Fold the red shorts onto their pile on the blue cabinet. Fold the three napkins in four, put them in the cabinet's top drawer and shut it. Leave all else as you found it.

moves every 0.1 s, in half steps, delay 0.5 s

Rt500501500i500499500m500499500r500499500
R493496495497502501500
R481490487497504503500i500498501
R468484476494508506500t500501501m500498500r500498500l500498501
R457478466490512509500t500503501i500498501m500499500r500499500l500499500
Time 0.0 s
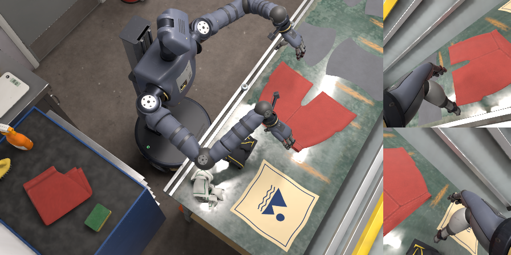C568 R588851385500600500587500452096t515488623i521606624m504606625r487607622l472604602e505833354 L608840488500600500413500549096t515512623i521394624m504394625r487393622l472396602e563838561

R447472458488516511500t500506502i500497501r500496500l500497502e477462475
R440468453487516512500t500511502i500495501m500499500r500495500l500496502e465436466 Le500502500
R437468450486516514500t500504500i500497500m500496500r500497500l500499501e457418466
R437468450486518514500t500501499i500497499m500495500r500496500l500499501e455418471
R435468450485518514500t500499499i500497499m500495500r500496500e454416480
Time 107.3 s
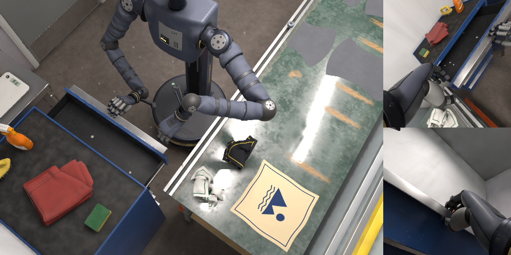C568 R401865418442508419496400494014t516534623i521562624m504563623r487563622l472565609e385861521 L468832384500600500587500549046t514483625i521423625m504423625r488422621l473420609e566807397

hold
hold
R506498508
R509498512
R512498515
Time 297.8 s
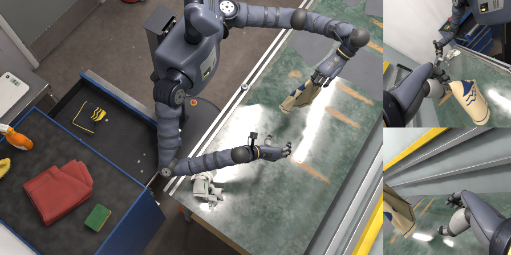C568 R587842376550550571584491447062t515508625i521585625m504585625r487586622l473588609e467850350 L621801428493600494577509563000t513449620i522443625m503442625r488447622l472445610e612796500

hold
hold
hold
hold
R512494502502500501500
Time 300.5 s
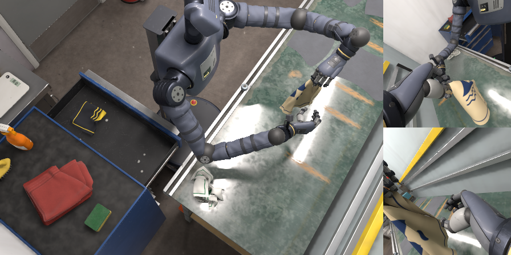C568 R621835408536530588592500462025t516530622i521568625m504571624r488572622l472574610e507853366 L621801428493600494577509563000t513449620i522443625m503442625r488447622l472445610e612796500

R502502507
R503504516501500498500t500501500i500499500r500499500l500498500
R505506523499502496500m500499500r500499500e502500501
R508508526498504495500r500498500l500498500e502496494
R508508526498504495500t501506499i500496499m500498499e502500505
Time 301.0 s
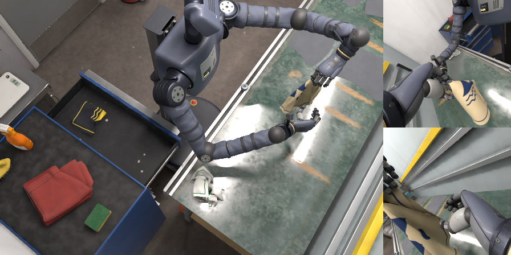C568 R622837410536530588593500462033t515523624i521571626m504572625r488572622l472574610e508853368 L621801428493600494577509563000t513449620i522443625m503442625r488447622l472445610e612796500

R508508526498504495500t500503500i500496500m500497500r500497500l500497500e504508518
R507508524t501508498i500495499m500498499r500497500
R506506519t502519495i499490498m500495499r500496500l501496500
R506504513t500501500i500499500m499500500
R504502506t500510498i500494499m500497500r500499500
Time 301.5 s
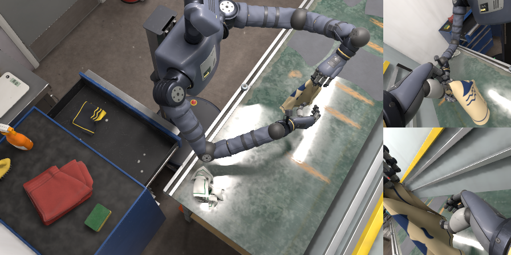C568 R623838415539530587592497461031t515524624i521570626m504570625r488570622l472572610e508853368 L621801428493600494577509563000t513449620i522443625m503442625r488447622l472445610e612796500

Rt498490503i501504501m500499501
R500500500t500504499i500497499m500498499r500496500l500496500
Rt499494502i500501501m500498500r500497500l500498500
Rt500502500i500499500m500499500r500495500l500495500
Rt501512496i500495498m500497499
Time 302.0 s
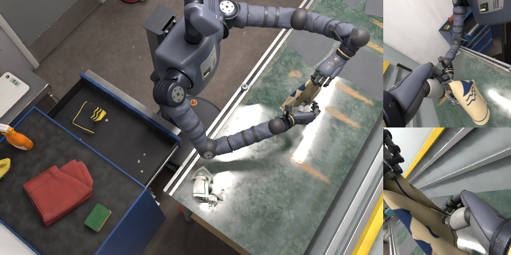C568 R625840420540530587591495459010t517538621i520561624m504566624r488565622l473568610e510855372 L621801428493600494577509563000t513449620i522443625m503442625r488447622l472445610e612796500

Rt500498501i500501501m500498501r500501500l500500499
Rt500503499i500498500m500499500r500498500l500498500
Rt499493503i500503502m500499501r500499500l499500500
Rt500504499i500498499r500496500l500497500
Rt502517494i499491497m500495498
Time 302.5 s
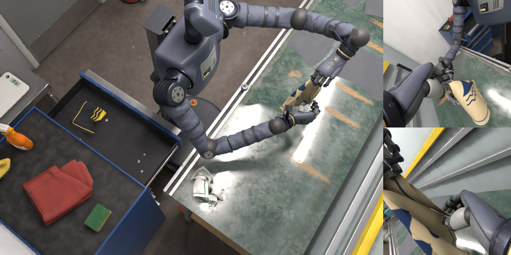C568 R626840421540530587591495459013t515534623i521561625m504564625r488561622l473563610e510855372 L621801428493600494577509563000t513449620i522443625m503442625r488447622l472445610e612796500

Rt500500501i500497500m500496500
Rt500501500i500499500m500499500r500498500l500498500
Rt502515494i500491497m500496499r500498500l500497500
Rt505532482i499483492m501491496r500497500l500497500
Rt504528484i499484493m501492496
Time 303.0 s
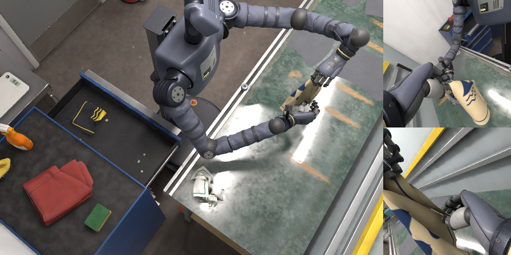C568 R626840421540530587591495459008t515538623i521559625m504561625r488559622l472561609e510855372 L621801428493600494577509563000t513449620i522443625m503442625r488447622l472445610e612796500

Rt504523488i499485494m500495498l500498500
Rt505525486i499483493m500494498r500499500
Rt506530482i499480491m500493497r500499500
Rt506531480i498478490m501492496r500498500l500499500
Rm501492496l500499500
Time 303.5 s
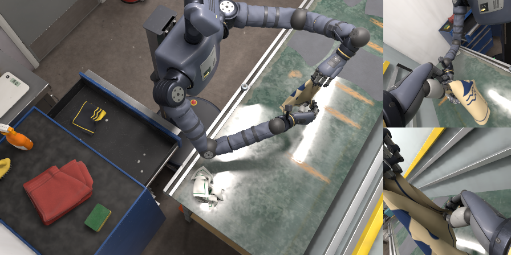C568 R626840421540530587591495459000t515546621i521557624m504555623r488555622l472557609e510855372 L621801428493600494577509563000t513449620i522443625m503442625r488447622l472445610e612796500

Rt507531480
Rt506530481m500491496l500499500
Rm500490496
hold
Rm500489495r500499500l500499500
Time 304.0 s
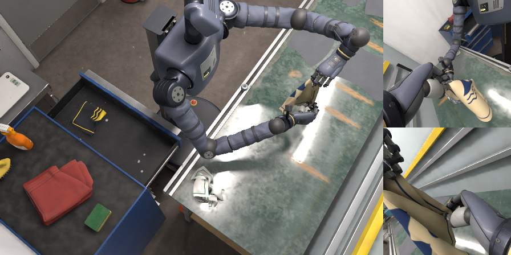C568 R626840421540530587591495459000t515547621i521557625m504555623r488553622l472555609e510855372 L621801428493600494577509563000t513449620i522443625m503442625r488447622l472445610e612796500

hold
hold
hold
hold
hold
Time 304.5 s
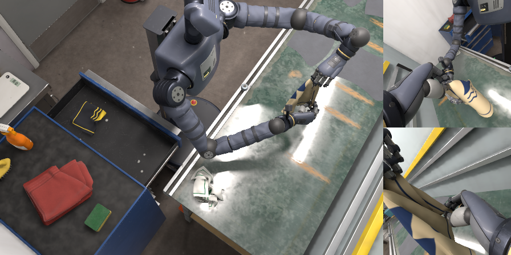C568 R626840421540530587591495459000t515550620i524555624m505557624r488552622l472554609e510855372 L621801428493600494577509563000t513449620i522443625m503442625r488447622l472445610e612796500

hold
hold
hold
hold
hold
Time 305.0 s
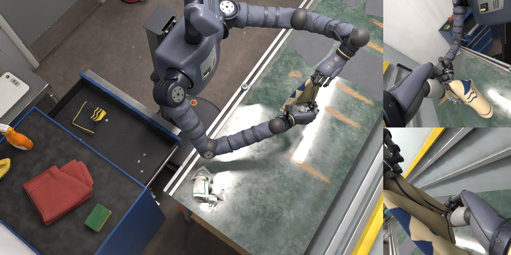C568 R626840421540530587591495459000t514550620i524554624m503556624r488551622l472553609e510855372 L621801428493600494577509563000t513449620i522443625m503442625r488447622l472445610e612796500

hold
hold
hold
hold
hold
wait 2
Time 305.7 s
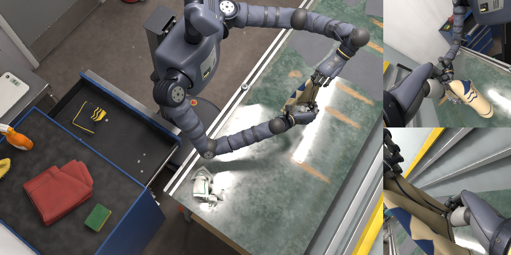C568 R626840421540530587591495459000t514550620i524554624m503556624r488551622l472553609e510855372 L621801428493600494577509563000t513449620i522443625m503442625r488447622l472445610e612796500

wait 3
R498500499
R494494494496500501500e498494487 L500500500t507478487i498518492m501511495
R488486485490502503500e497486473 L499502502500498500500t506482490i498516493m501510496e501494509
R481476474487502508500 L501502503t504489494i497512495m501508497r500499500l500499500
R475470470481502510500 L502502505500496500500t502505501i497503498m501502498r500495500l500495500
R473464467477502511500 L502504507500496500500t502517504i498497500m500498499r500491500
R475460470475504510500 L503504510500494500500t503518505r500493500l500494500
R475456474473504512500 L506502513501488503500t503521504i499493501m500494500r500492500l500493500
R476456479473504512500 L509500516502482505500t501510502i500495501m500496501r500496500l500494500
R477454481473504512500 L510500519504480506500t500507500i500493500m500494500r500494500l500492500
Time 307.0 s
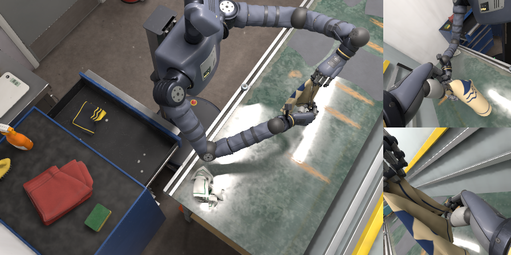C568 R623837417540536584591495459000t514550620i524554624m503556624r488551622l472553609e509852368 L622802428493600494577509564000t513449620i523443625m504441626r488447622l472445610e612795502

R477456481473504512500 L511500523505480504500t500501500i500497500m500498501r500497500l500496500
R478456484474504512500 L512500526503480503500t500504500i500494500m500494500r500494500l500493500
R479458488474502512500 L512500526502478505500t500502500i500497500m500497500r500497500l500497500
R484462492474502512500 L512500526504478506500t500506500i500494500m500494500r500494500l500494500
R487466495474504512500 L514502526504478506500t500502500i500498500m500498500r500498500l500498500
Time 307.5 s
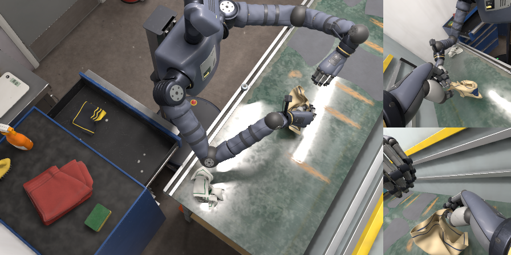C568 R616828409538559571590494457000t514551619i524554624m503557624r488551622l472553609e511843358 L623802431492600495570509571020t515471625i521437626m504437625r488437622l472436610e612796506

R489470496479504512500 L512504526503476510500t500505500i500496500m500496500r500496500l500496500
R490472499482502509500 L512506527502474511500
R491474497485502507500 L513510530502474513500i500497500m500497500r500497500l500497500
R491476497485502507500 L513512530502474513500t500503500i500498500m500498500r500497500l500498500
R492478497484502509500 L512516532504474514500m500498500r500498500e489504543
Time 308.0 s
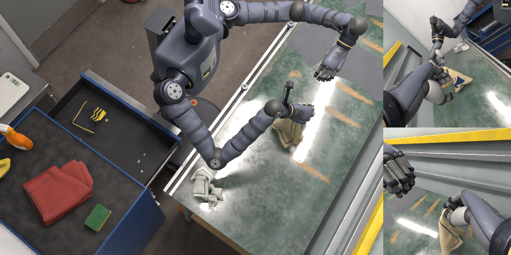C568 R611818405534576555589493455000t514551619i524554624m503557624r488551622l472553609e518830353 L626803437489599496556509582029t515475625i521431626m504431625r488431622l472429610e611797514

R492478499484502509500 L512518532504472514500i500498500m500498500r500498500l500498500
R493478502485502507500 L510520531502472513500i500499500
R494480500485502507500 L508522531502474513500t500502500i500498500m500498500r500499500l500498500
R494482500485502507500 L508524531502474513500i500499500m500499500r500499500
R494482500485502507500 L508524526504472514500i500498500m500499500r500498500l500499500
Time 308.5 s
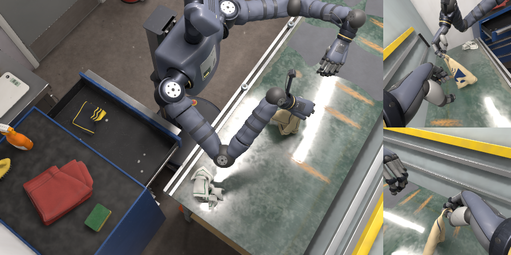C568 R607810403528588538588493454000t515552619i524554624m503557624r488551622l472553609e525819352 L629805445479598495532512594039t515480625i521426626m504426625r487426622l473424610e609800524

R496484501483504507500e514456503 L505526523504472514500i500499500
R496484501483504507500e511450500 L502526520502474513500t500501500i500499500m500499500l500499500
R494486500485502507500e507454498 L499524515500474513500
R495486502487502508500e506458500 L499524510497472514500
R496488501488504509500e509458505 L497526508495472513500
